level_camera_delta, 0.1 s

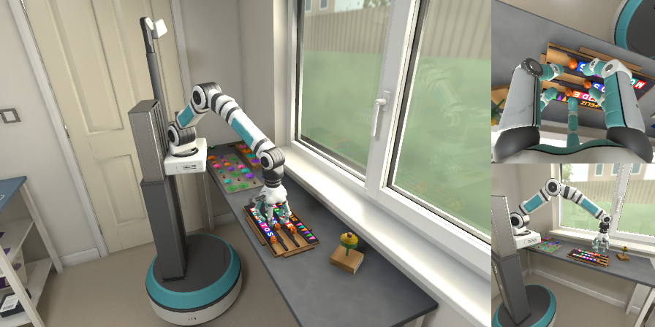R 71 646 878, 0 100 1, 27 -1 96, 60, tips 0 -38 147, 36 -12 147, 22 31 147, -22 30 146, -36 -12 147. Base. Camera 776, -2 42 91, 100 6 0

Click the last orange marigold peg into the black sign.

done
